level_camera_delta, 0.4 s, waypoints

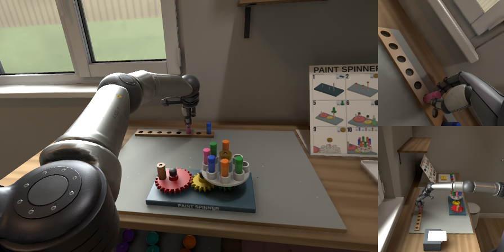R -25 369 806, 0 100 0, -1 0 100, 12, tips 13 26 105, 20 50 106, 5 51 105, -8 34 52. Base. Camera 435, -3 43 90, 100 6 0

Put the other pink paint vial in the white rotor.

R519448470500498500488t501506499i499495498m500498499r500501499
